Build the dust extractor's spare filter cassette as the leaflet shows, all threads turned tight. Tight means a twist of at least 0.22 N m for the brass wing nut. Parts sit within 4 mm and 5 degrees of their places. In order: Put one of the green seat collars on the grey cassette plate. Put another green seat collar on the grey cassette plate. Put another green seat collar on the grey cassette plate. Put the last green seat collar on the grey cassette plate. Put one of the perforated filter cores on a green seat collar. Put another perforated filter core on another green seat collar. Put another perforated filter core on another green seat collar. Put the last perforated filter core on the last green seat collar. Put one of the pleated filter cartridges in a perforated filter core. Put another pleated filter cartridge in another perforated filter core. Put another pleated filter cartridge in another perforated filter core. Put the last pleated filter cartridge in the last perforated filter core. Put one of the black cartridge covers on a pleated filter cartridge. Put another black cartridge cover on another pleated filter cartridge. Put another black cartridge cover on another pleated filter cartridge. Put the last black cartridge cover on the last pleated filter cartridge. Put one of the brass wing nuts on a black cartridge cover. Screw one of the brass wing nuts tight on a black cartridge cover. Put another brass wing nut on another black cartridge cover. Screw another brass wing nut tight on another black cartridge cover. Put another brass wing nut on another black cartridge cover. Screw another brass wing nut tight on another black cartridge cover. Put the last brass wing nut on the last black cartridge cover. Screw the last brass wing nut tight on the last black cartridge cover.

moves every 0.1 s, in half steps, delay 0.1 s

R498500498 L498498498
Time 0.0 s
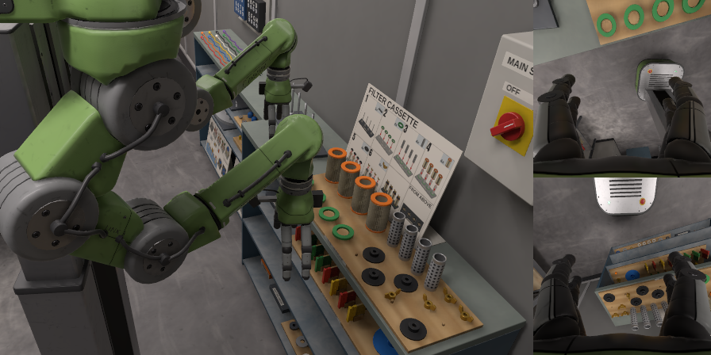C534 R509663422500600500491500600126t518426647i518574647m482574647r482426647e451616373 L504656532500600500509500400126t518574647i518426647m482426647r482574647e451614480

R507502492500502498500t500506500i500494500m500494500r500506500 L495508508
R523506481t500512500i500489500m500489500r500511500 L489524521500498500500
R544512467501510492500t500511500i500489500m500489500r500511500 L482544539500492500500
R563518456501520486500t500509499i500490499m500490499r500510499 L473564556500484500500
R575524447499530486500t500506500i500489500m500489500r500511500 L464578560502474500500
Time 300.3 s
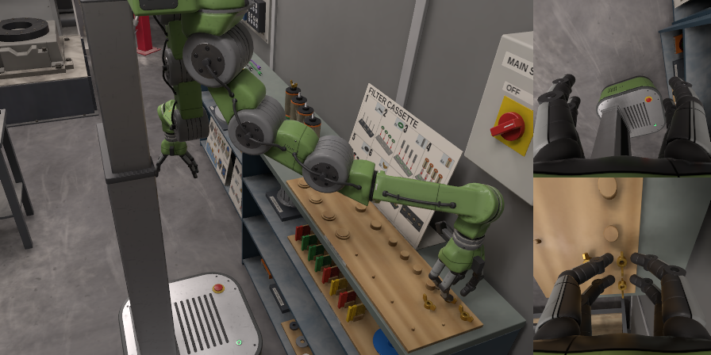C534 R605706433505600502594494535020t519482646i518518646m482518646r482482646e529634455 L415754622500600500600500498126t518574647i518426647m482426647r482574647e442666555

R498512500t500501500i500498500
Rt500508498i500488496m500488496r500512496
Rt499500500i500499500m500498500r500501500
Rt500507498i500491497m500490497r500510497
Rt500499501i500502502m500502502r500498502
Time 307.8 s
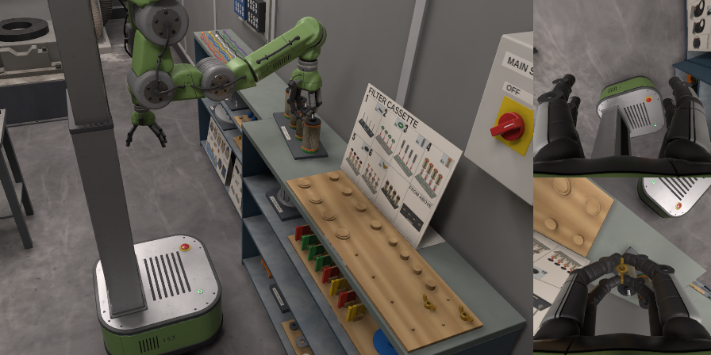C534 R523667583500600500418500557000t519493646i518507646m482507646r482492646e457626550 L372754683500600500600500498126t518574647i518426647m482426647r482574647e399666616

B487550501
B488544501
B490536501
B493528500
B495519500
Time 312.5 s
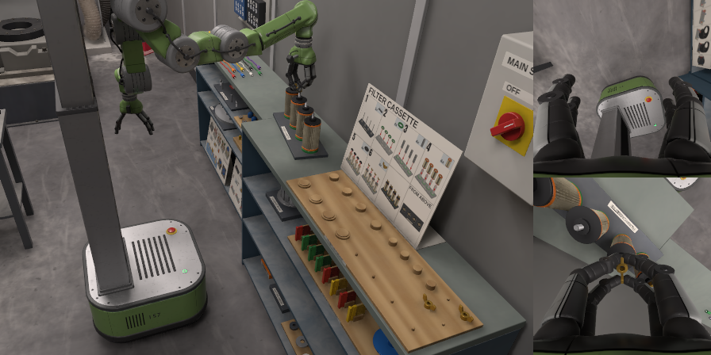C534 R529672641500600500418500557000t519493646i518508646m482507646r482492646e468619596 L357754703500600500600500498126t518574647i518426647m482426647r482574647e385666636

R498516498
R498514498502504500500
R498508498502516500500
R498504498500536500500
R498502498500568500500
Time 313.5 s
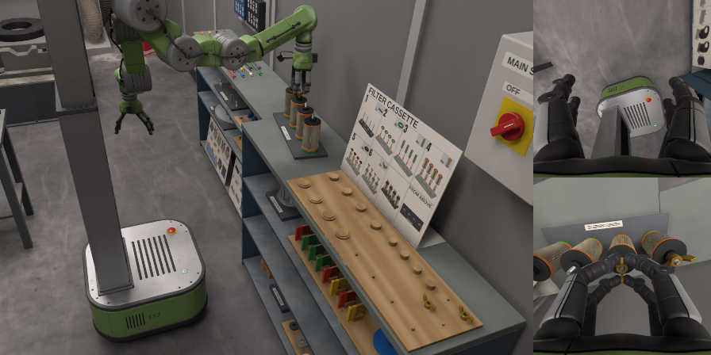C534 R529675641500600500504500600000t519493646i518508646m482507646r482492645e468625596 L357754703500600500600500498126t518574647i518426647m482426647r482574647e385666636

R498494498500550500500
R498490498
R498490498
hold
hold
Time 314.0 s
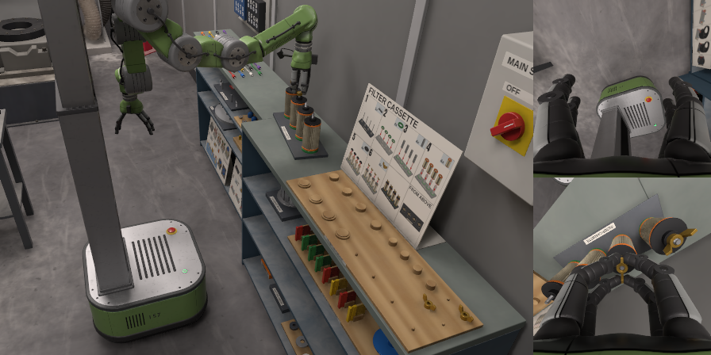C534 R529675641500600500526500597000t519493646i518508647m482507646r482492646e468626596 L357754703500600500600500499126t518574647i518426647m482426647r482574647e385666636

Rt500505498i500492497m500493497r500507497
R498492498t500499500i500499500m500499500r500501500
Ri500501500m500501500r500499500
R498492498t500499500i500501500m500501500r500499500
R498488498500494500500t500499499i500502499m500502499r500498499
R498484496500486502500t500498499i500503499m500503499r500498499
R496482494500478502500t500495500i500505500m500505500r500495500e500482498 Le502500500
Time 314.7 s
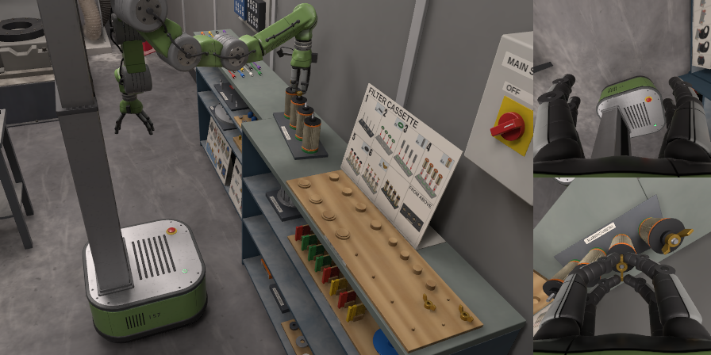C534 R529673641501600500523499597004t519490646i518510647m482509646r482490646e468625596 L357754703500600500600500499126t518574647i518426647m482426647r482574647e385666636

R493484488500470500500
R489488481500466500500i500503500m500503501r500497501
R484492471500464500500
R482498465500464500500
R480504465498464500500m500501500
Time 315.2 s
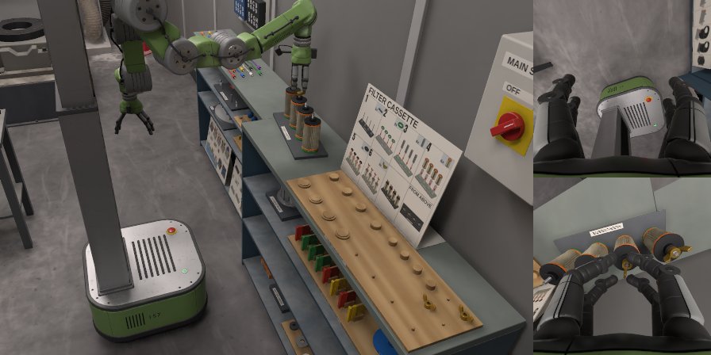C534 R527670637500600501495499600013t519485647i518515647m482514647r482485647e465625592 L357754703500600500600500498126t518574647i518426647m482426647r482574647e385666636

R484510471498464500500
R489516479500466500500
R493518488500474502500
R496514494500482502500
hold
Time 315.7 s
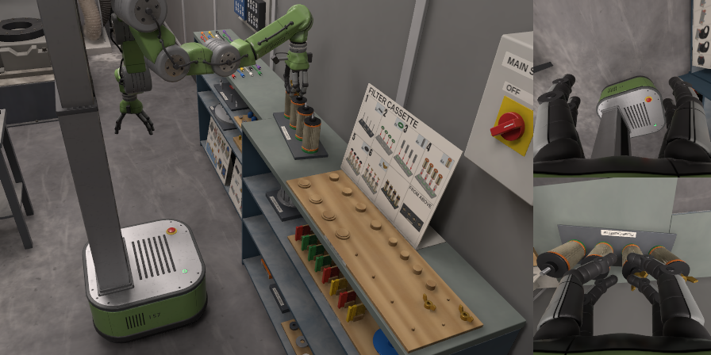C534 R524673632500600501469499595013t519485647i518515647m482515647r482485647e462627589 L357754703500600500600500498126t518574647i518426647m482426647r482574647e385666636

R498502498
hold
hold
R477498523t500503500i500497500m500497500r500503500
R463498548t500506500i500495500m500495500r500505500
R476500566r500505500
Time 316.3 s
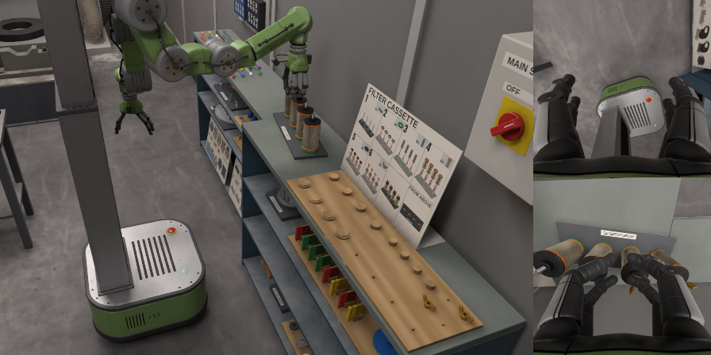C534 R521674635500600501465499594010t519487647i518514647m482512646r482486647e460628591 L357754703500600500600500499126t518574647i518426647m482426647r482574647e385666636

R504500570t500506500i500495500m500497501r500505500
R540498558t500506500i500495500m500497501r500505500
R567498540i500495500m500495500r500502499
R581498519502498498500t500503499i500497499m500497499r500506498
R578500497t500510495i500486493m500487494r500513494
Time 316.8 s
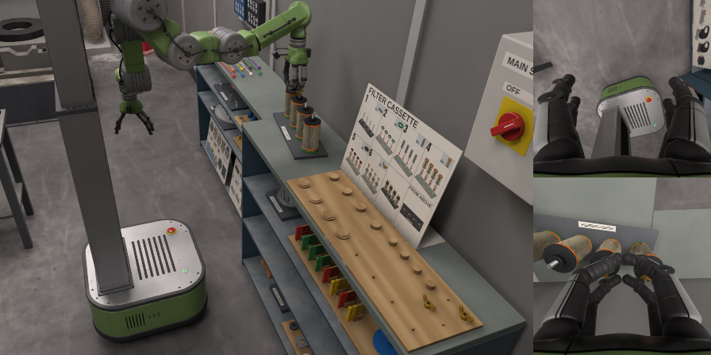C534 R529674649499600500465500594000t519495647i518508647m482506647r482492647e471616602 L357754703500600500600500498126t518574647i518426647m482426647r482574647e385666636

R560498466t500505498i500493497m500495498r500507498
R538496437
R503500424
R470502430t500502498i500494497r500505498
R438502446
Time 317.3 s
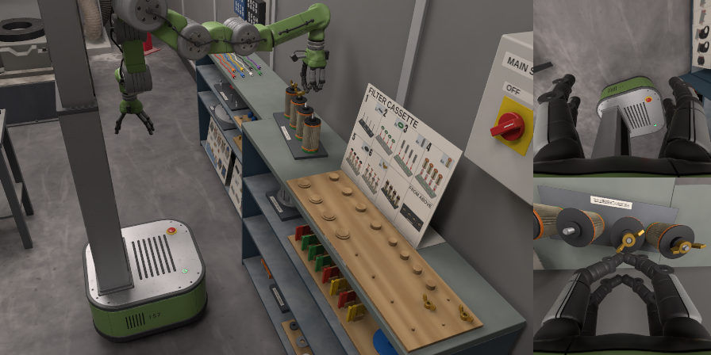C534 R538674638500600501465499594000t518496647i518508647m482506647r482493646e473620594 L357754703500600500600500499126t518574647i518426647m482426647r482574647e385666636

R423500463t500511494i500482491m500484492r500516492e440544468 Le500500500
R417502491t500519489i500473485m500474484r500527484
R425500517t500523487i500468480m500469480r500531480
R447500547i500469481r500530481
R472504568m500471481
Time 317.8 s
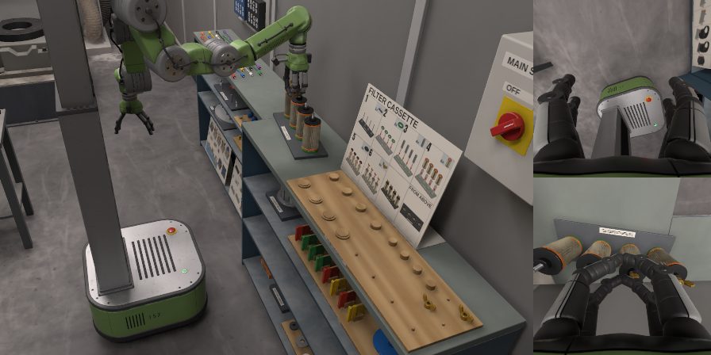C534 R522673634501600501465499594000t519496646i518506646m482504645r482494646e461628589 L357754703500600500600500498126t518574647i518426647m482426647r482574647e385666636

R512504569
R548500555t500518489i500473484m500475484r500526484
R571498538t500511494i500482491m500486492r500516491
R577498521t500504498i500492497m500496498r500506497
R571498489t500500499i500497499m500501500r500501499
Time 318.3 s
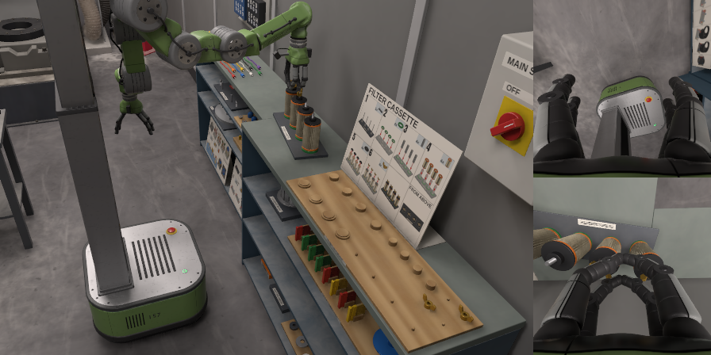C534 R529675650499600499465500594000t519496646i518507646m482503645r482494646e472616602 L357754703500600500600500498126t518574647i518426647m482426647r482574647e385666636

R557496458i500498498m500500499r500501498
R532498432i500497498m500499499r500502498
R503500424t500500499i500497498
R466502434
R437500452
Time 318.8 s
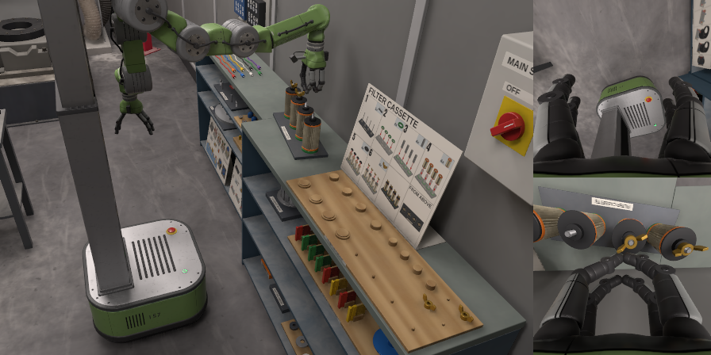C534 R539674639500600500465500594000t519495646i518508646m482506645r482492646e475617596 L357754703500600500600500499126t518574647i518426647m482426647r482574647e385666636

R418500469t500509495i500485493m500488493r500514493
R415502487t500504498i500495498m500495497r500506497
R431500520t500501500i500498500m500499500r500502500
R451500553t500494501i500505502m500506502r500495502
R482504569t500498501i500501501m500504502r500499501
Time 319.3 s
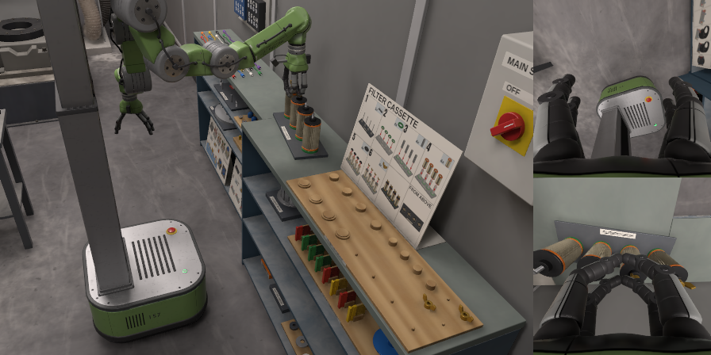C534 R522674634501600501465499594000t519494645i518507645m482505644r482492645e461629589 L357754703500600500600500498126t518574647i518426647m482426647r482574647e385666636

R516504569i500500501
R550498555t500500501m500502502r500502500
R568496536t500501500i500498500m500504501r500503500
R579496511t500502500i500498500r500504500
R575498489t500503498i500494497m500495497r500504497
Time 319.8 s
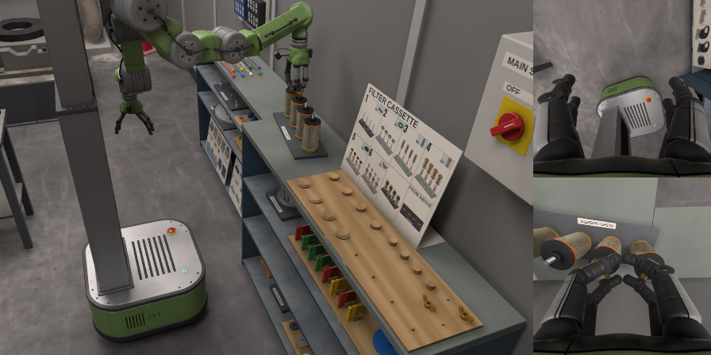C534 R528675649499600499465500594000t519492646i518508647m482509646r482492646e469620601 L357754703500600500600500498126t518574647i518426647m482426647r482574647e385666636

R555498458t500511494i500482491m500481491r500516491
R532498432t499517490i500472482m500471483r500526483
R493502424t500510494i500480488m500481490r500517490e479548453 Le500500500
R460500434t500503498i500490495m500492496r500507496
R431500450t500501499i500493497m500493497r500506497
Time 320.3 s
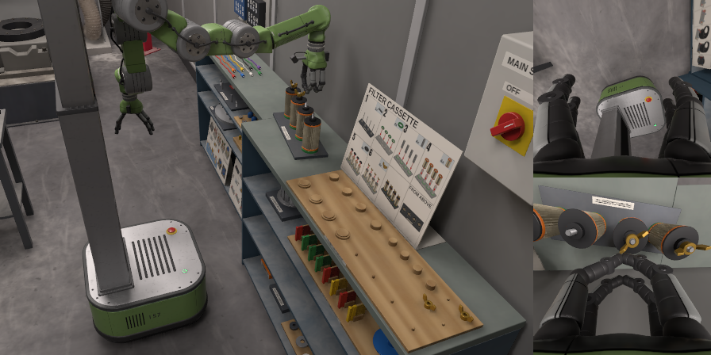C534 R538675638500600501465499594000t518496644i518504645m482506644r482495644e472620594 L357754703500600500600500499126t518574647i518426647m482426647r482574647e385666636

R420500467t500511495i500482490m500481491r500518491
R422502499t500519490i500473482m500472483r500527483
R432500528r500527483
R453502555i500472482
R480504569r500528483
